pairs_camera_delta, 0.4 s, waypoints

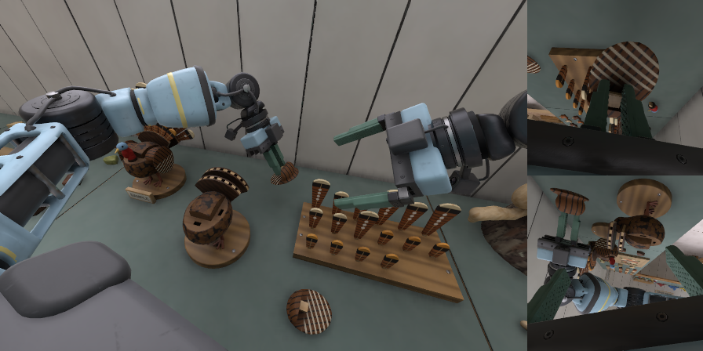R 131 -11 330, -70 22 67, -15 88 -45, 110. L 43 -20 532, 46 81 37, 51 -58 64, 15. Base. Head 28 41. Camera 482, 0 -75 -66

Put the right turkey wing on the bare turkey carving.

R: position x=-4 y=+4 z=+38 rotation rx=-8.9 ry=-9.7 rz=+27.0 | L: position x=-3 y=+1 z=-82 rotation rx=+2.0 ry=+29.8 rz=-9.6 grip=-15 | base forward=+0 left=+0 turn_left=+0.0
